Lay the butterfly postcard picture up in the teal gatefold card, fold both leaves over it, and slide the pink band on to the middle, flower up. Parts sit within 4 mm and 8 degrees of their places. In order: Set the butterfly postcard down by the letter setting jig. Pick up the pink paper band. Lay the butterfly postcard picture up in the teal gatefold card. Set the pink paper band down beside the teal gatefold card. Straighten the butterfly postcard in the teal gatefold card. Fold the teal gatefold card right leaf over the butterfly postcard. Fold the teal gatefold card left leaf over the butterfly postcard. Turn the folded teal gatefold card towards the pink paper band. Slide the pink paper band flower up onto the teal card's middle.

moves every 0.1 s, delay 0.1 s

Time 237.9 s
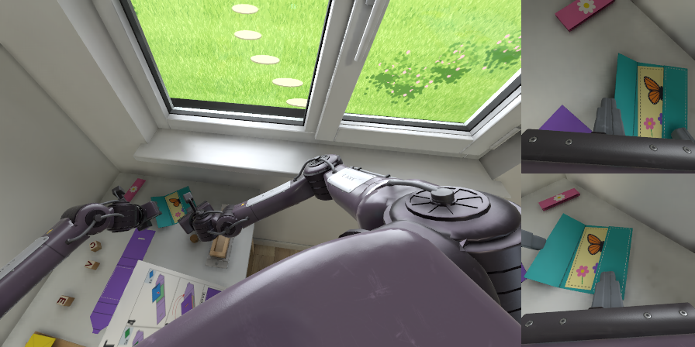C554 R429673336447564555573501569000e537597321 L398670329486589543587490549000e385584230

L512493506505508495500
L513493508504515501500
L512493512504518504500
L511494515504518504500
L512496518504517504500
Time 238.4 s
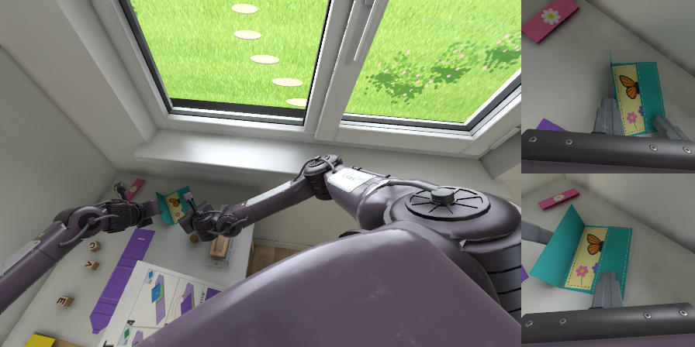C554 R429673336447564555573501569000e537597321 L403666332500586551594482530000e383583227

L511500519504517504500
L508504520504518504500
L506507521504518504500
L509509523504517504500
L512510524504517504533
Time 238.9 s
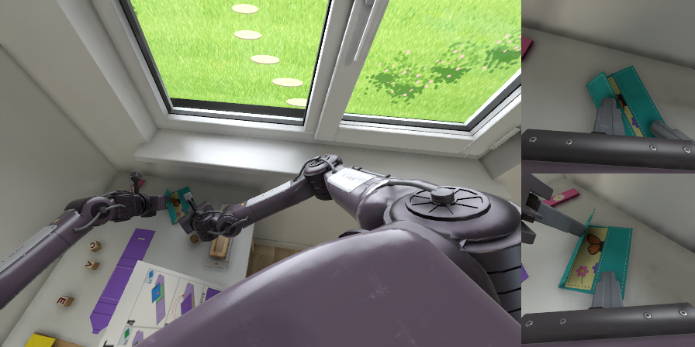C554 R429673336447564555573501569000e537597321 L408668345513582556599489493000e386582236

L513509521504518504500
L510506517505518504500
L507505511504517504500
L505503506504516504500
L502503502503510502500
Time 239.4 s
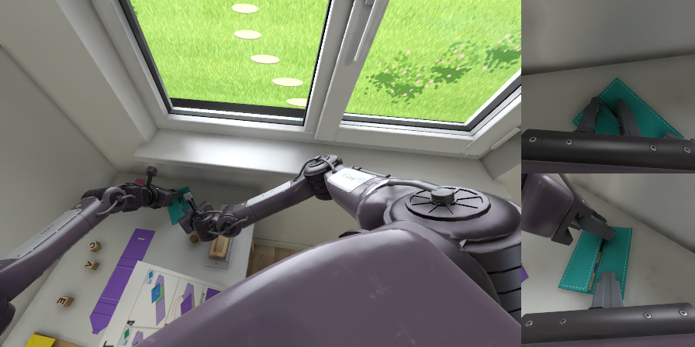C554 R429673336447564555573501569000e537597321 L414672354526579555592498460033e393582248

L501504499
L501504499
L501503499
L500503499
L500504499
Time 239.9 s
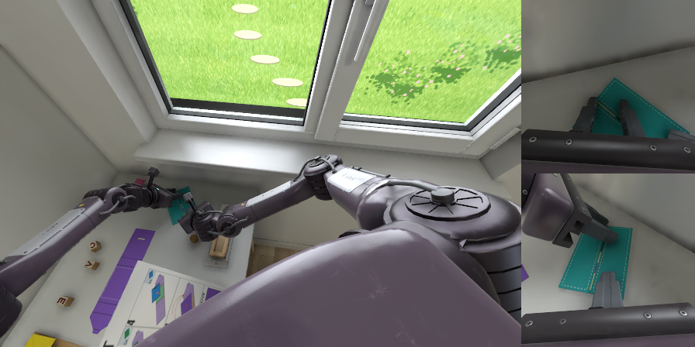C554 R429673336447564555573501569000e537597321 L414674354528578555589500454033e394582249

L500505499
hold
hold
R502502499
R502496499499500498540
R501494500500503499540
